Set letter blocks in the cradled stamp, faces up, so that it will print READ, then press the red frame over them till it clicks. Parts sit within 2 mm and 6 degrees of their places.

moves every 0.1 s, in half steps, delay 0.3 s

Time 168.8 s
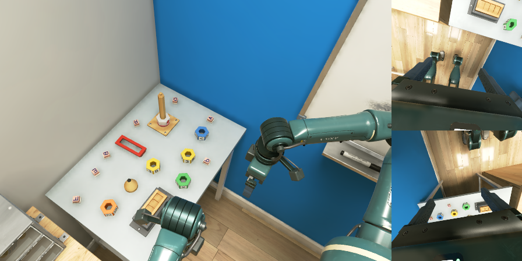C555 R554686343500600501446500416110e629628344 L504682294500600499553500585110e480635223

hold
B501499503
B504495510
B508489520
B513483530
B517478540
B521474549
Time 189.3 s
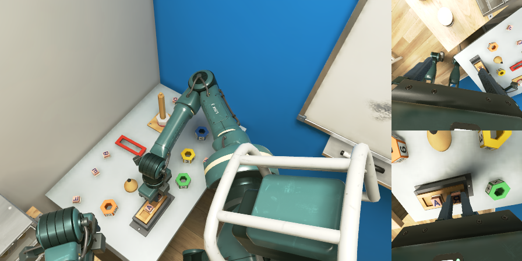C555 R480740350500600500556500583019e518670413 L453682289500600500490500599110e479635219

R500500500500500500510
hold
hold
hold
R500492500500500500512
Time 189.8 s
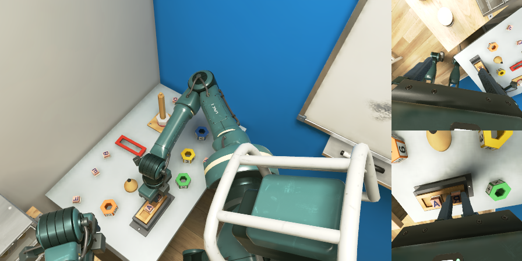C555 R480741350500600500556500583025e518671413 L453682289500600500490500599110e479635219

R498476502
R490466524500494502500
R476464561500486502500
R474468594500480500500
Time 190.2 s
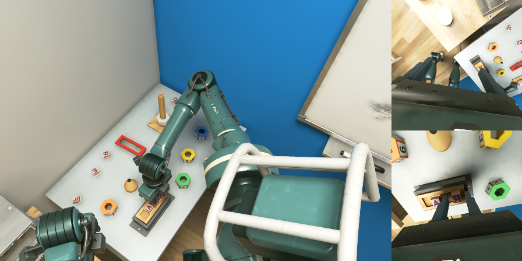C555 R480740350500600500556500583041e518671413 L453682289500600500490500599110e479635219

R487472612500478500500
R510478616500476500500e601454507
R530480612500478500500
R547484607500478500500
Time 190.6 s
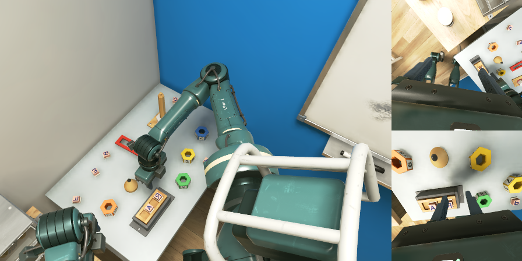C555 R476732364500600500547500588041e527664416 L453682289500600500490500599110e479635219

R559486603500480500500
R567488602500482502500e605462471
R570490597500484502500
R570492597500484500500
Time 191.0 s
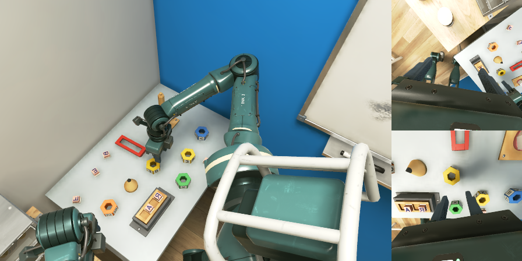C555 R485728390500600500531500595041e553652414 L453682289500600500490500599110e479635219

R568494600502486500500
R565496602502488500500
R559498605502490500500e539498479
R548502609500492500500e517512493
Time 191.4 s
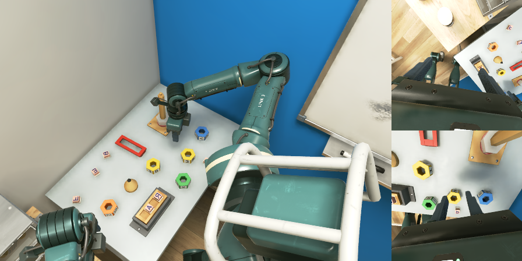C555 R500726411500600500521500598041e571646407 L453682289500600500490500599110e479635219

R531506616500494500500e495518507
R509510618e469520522
R484516617e443528534
R459524611e422534540
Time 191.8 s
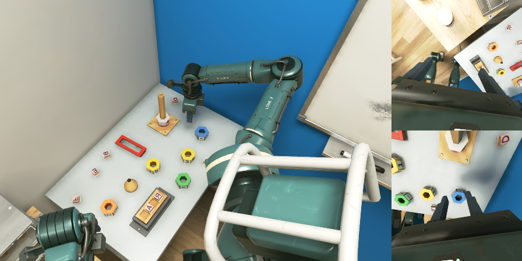C555 R510726433499600499515501599041e575647405 L453682289500600500490500599110e479635219

R441530602e404540541
R431538589
R426550576
R436552554504498499500
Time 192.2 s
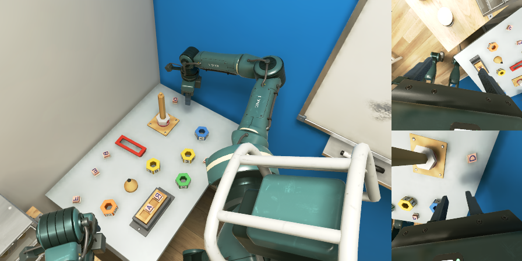C555 R504731456500600499515501599041e561654412 L453682289500600500490500599110e479635219

R461546529
R482532511
R494516503
hold
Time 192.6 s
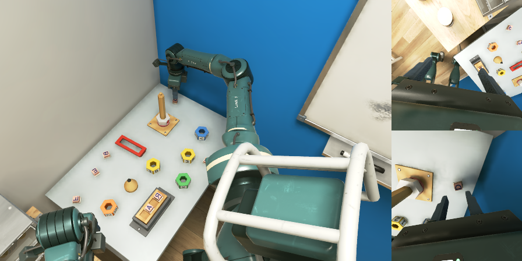C555 R492740468500600499514501599041e544660416 L453682289500600500490500599110e479635219

hold
hold
R502518500500502500500
R504536499
R502542500
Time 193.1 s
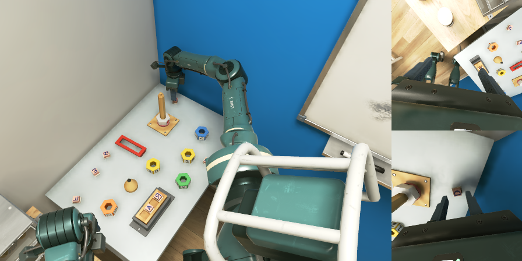C555 R491743468500600500514500599041e539662416 L453682289500600500490500599110e479635219

R502536500500500500475
R500524500
R500512500
hold
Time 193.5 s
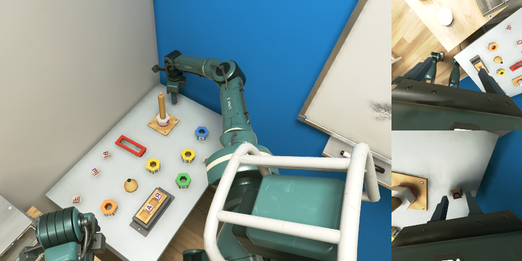C555 R492749468500600500515500599041e536663416 L453682289500600500490500599110e479635219

hold
R500484500
R505464495
R522440476
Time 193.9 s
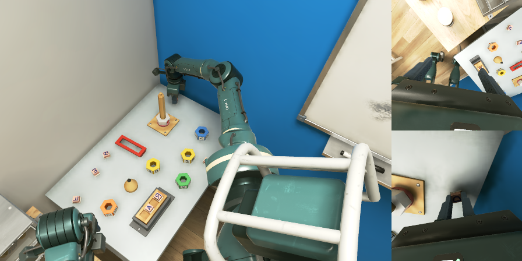C555 R492751468500600500515500599021e535664416 L453682289500600500490500599110e479635219

R541426454e600464490
R555428431e613460482
R560440412498500500500e612454470
R555454395e601456464
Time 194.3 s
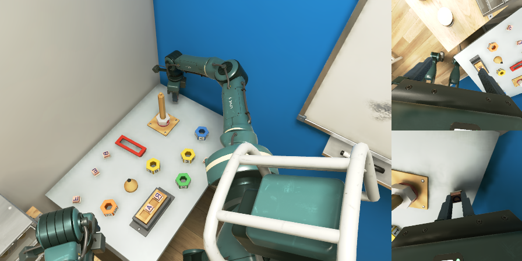C555 R494743465500600500515500599021e548659416 L453682289500600500490501599110e479635219

R545464386
R525472380
R506478375e544472472
R484484375496496499500e518486487
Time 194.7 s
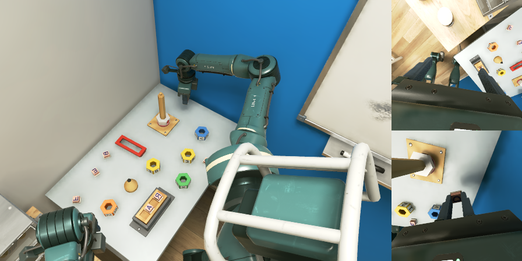C555 R505732450500600501515499599021e565652411 L453682289500600500490501599110e479635219

R466488378496490499500e498494500
R449494383498482500500
R439498387498478500500
R432500392498474500500
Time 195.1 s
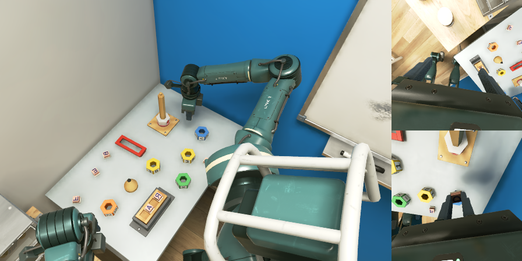C555 R507727425500600501514499599021e575646405 L453682289500600500490500599110e479635219

R427502397498470500500
R425504399500468500500e405542537
R425504399500466500500
R427506399500462500500
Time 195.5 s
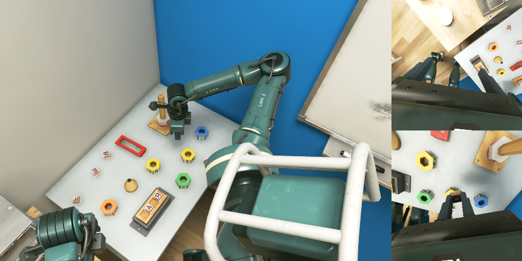C555 R493726399500600500496500600021e561648411 L453682289500600500490501599110e479635219

R431508398498458500500
R439510395498454500500
R446512392500452500500
R460514387500450500500
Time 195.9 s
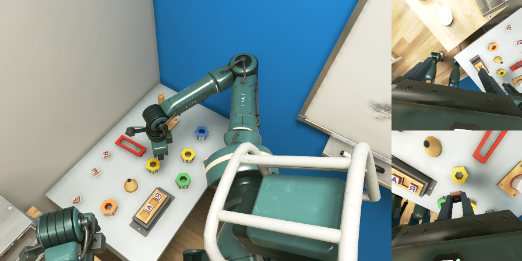C555 R479727381500600501474499597021e544656416 L453682289500600500490501599110e479635219

R475516385500448500500
R496518387498446500500
R512520394498450500500
R517520424498464500500e441526466
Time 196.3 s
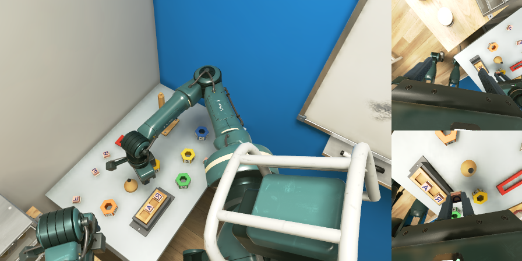C555 R468729355500600500440500580021e513671412 L453682289500600500490501599110e479635219

R516518452500478500500
R508510478500490500500
hold
hold
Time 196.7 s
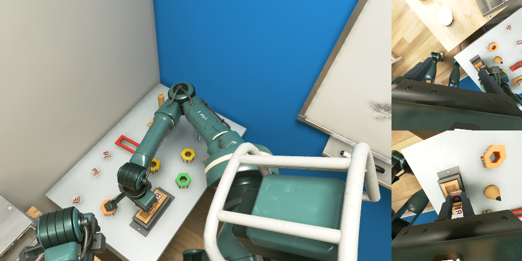C555 R469734336500600500418500558021e499677404 L453682289500600500490500599110e479635219

hold
hold
R498508502
R498516502
R500520502
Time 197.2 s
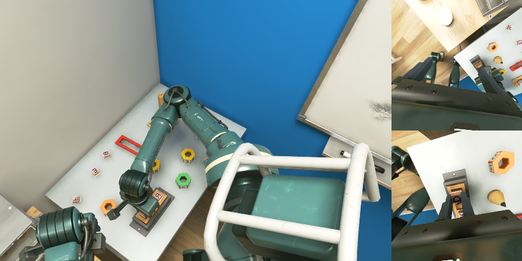C555 R470734334500600500417500555021e499678404 L453682289500600500490500599110e479635219

R500520500
R500520500
R500518500
R500512500
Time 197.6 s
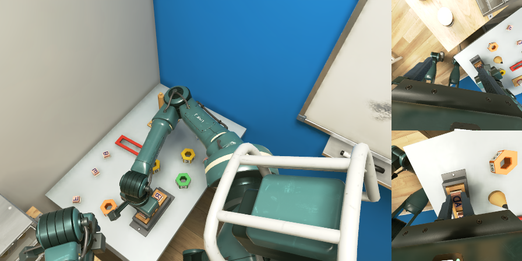C555 R470737334500600500417500555021e499679404 L453682289500600500490500599110e479635219

hold
hold
R500500500
hold
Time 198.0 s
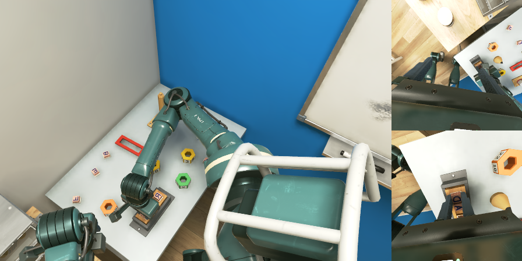C555 R470740334500600500417500555021e499680404 L453682289500600500490500599110e479635219

hold
hold
R500500500500500500510
R500500500500500500509
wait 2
R498494500500500500512
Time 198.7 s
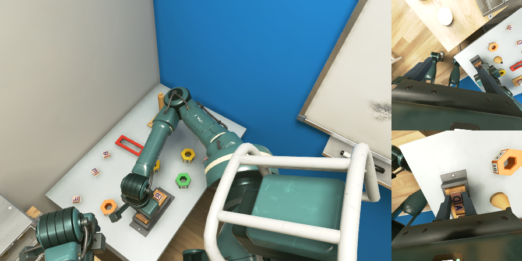C555 R470740334500600500417500555031e499680404 L453682289500600500490500599110e479635219

R496480503
R482470515500502500500
R452474541500506500500
R424486566500512500500
R409498581500514500500
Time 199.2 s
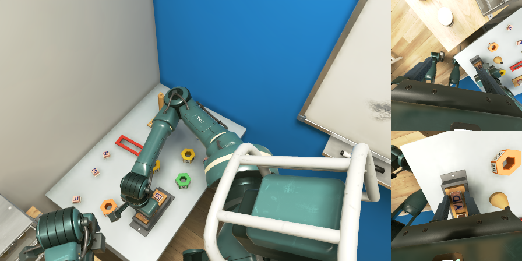C555 R470739335500600500417500555040e499679404 L453682289500600500490500599110e479635219

R405504584500514500500
R403510584500514502500
R403512584500514502500
R403516584500514502500
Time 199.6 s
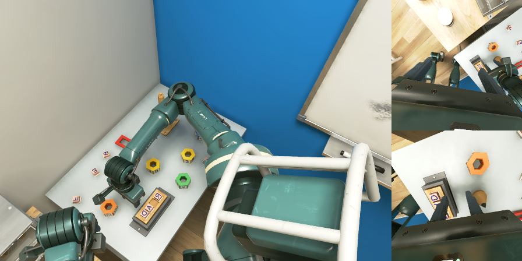C555 R454735349501600500421501562042e502676406 L453682289500600500490500599110e479635219

R405516582500514502500
R408520579502512502500
R419522569502512502500
R442520549
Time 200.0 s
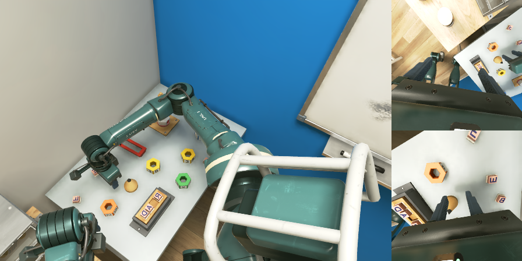C555 R437737364500600499427501569042e500677405 L453682289500600500490500599110e479635219

R466516526500504502500
R486510511
R496504503
hold
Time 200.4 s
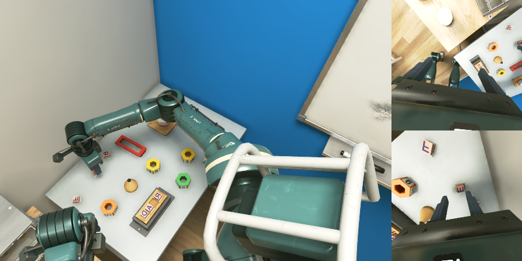C555 R421741378501600499433501574042e493679399 L453682289500600500490500599110e479635219

hold
R502520498500502500500
R503538495
R503544493500502500500
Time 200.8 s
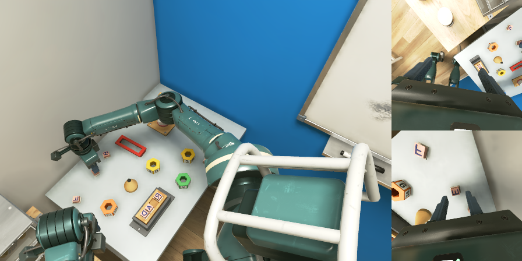C555 R419743379500600499434500575042e492680399 L453682289500600500490500599110e479635219

R499536496500502500474
R500524500
R500512500
R500504500
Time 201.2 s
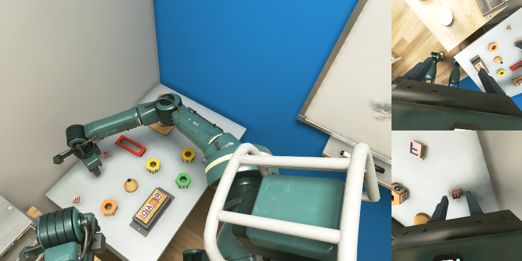C555 R420749378500600499434500575042e491682398 L453682289500600500490500599110e479635219

hold
hold
hold
hold
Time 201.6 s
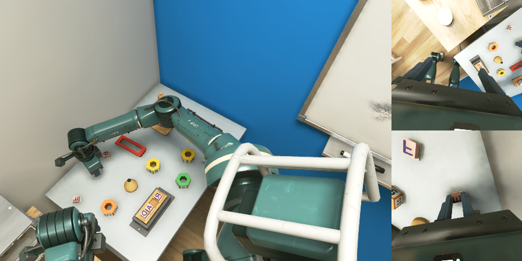C555 R419752378500600499435500576021e491683397 L453682289500600500490500599110e479635219

R500482500
R506462497500498500500
R527434483500496500500
R555420468500492500500e537460536
R585426450500488500500
R605446439500486498500
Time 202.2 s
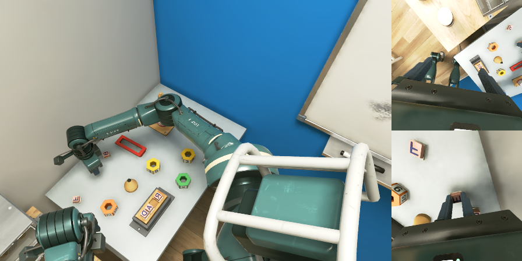C555 R421745377500600499434500575021e493680400 L453682289500600500490500599110e479635219

R616466433500486498500
R618478432500484498500
R620490430500484498500
R620498430499484496500
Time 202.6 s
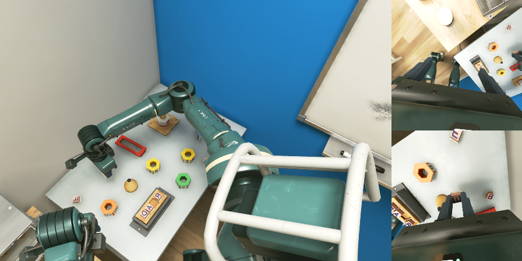C555 R438733367499600500428499569021e501675406 L453682289500600500490500599110e479635219

R616506433499484496500
R609512438500486498500
R581518451498490498500
R552518471498494498500
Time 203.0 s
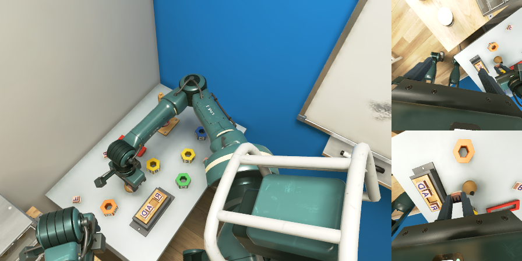C555 R465731352500600500420499560021e511672411 L453682289501600500490500599110e479635219

R522512486
R507504495
hold
R500500500
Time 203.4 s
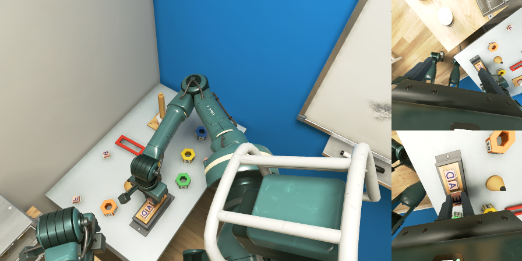C555 R477734345500600500417500556021e512673411 L453682289500600500490500599110e479635219

R500502500
R498508500500498500500
R498514500
R498518500
R500520502
